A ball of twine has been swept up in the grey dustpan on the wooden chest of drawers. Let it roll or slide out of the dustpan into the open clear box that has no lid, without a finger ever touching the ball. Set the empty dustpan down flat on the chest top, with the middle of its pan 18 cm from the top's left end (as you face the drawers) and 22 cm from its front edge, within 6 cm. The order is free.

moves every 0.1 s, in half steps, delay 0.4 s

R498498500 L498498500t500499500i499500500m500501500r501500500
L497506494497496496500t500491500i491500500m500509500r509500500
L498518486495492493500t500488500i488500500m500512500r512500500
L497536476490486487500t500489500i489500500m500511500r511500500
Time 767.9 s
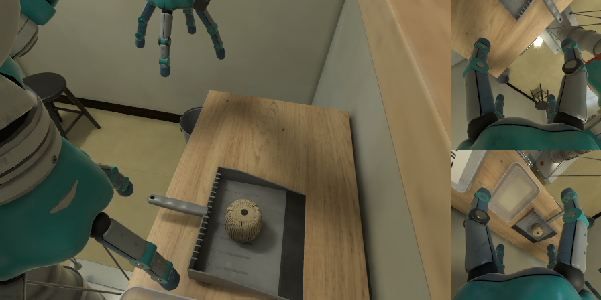C548 R473561273500600501521500598126t500427623i572500623m500572623r428500623e432520214 L484564366500600500479500402126t500573623i573500623m500427623r427500623e448524428

L497552464487480482500t500492500i489500500m500511500r511500500
L498558458485476476500t500494500i489500500m500511500r511500500
L498560456483476476500t500495500i489500500m500511500r511500500
L496562458483476476500t500495500i489500500m500511500r511500500
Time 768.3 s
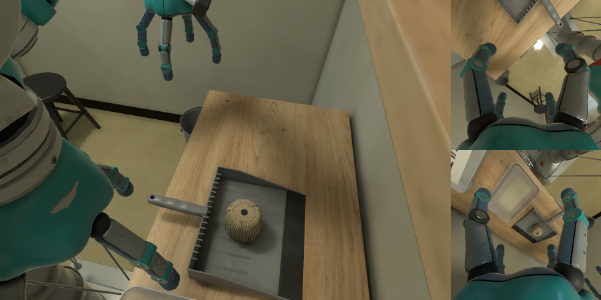C548 R473562273499600501521500598126t500427623i572500623m500572623r428500623e432520214 L484567364504600497483498401111t500562623i563500624m500438624r438500624e448525428

L496562458485476476500t500494500i489500500m500511500r511500500
L496560456485476476500t500492500i489500500m500511500r511500500e526506480
L496562456483476478500t500491500i489500500m500511500r511500500
L498560456483476478500t500491500i495500500m500505500r505500500
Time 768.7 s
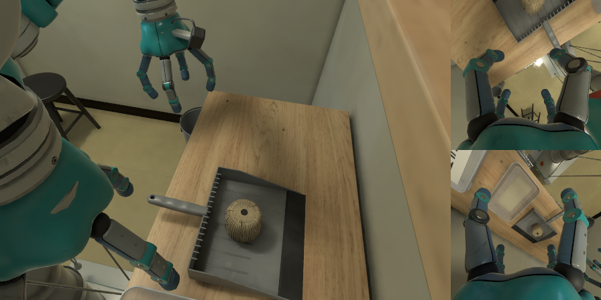C548 R473562273499600501521500598126t500427623i572500623m500572623r428500623e432520214 L484580354521597488499488401091t500554624i550500623m500450624r450500623e448528429

L498562458483474476500t500491500i496500500m500504500r504500500
L499554462485478478500t500496499i492500498m500508498r508500498
L498540468488482484500t500485496i475500492m500525492r525500492e544528454
L496532472490486487500t500497499i496500499m500504499r504500499e533504447
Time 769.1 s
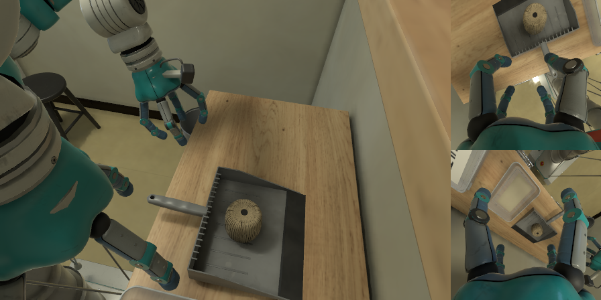C548 R473562273500600501521499598126t500427623i572500623m500572623r428500623e432520214 L484594345540590483514476404068t500545624i537500624m500463624r463500624e454530426

L496534474490486487500t500499501i507500502m500493502r493500502e524460422
L498542470488482484500e530464397
L501550464487478480500e546516393
L499548466487480482500e543546403
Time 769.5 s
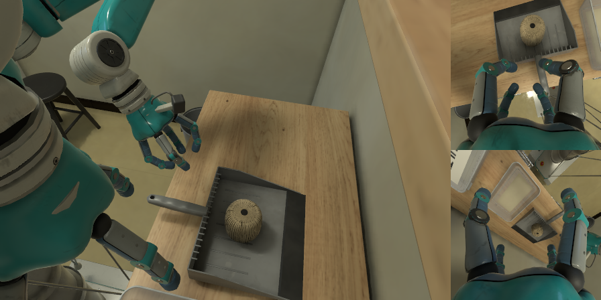C548 R473562273499600501521500598126t500427623i572500623m500572623r428500623e432520214 L484605337555582481523464410041t500532622i523500620m500478620r477500620e465536416

L501536476490484485500e531544429
L498518486493490491500e517528461
hold
L498498500500500500500
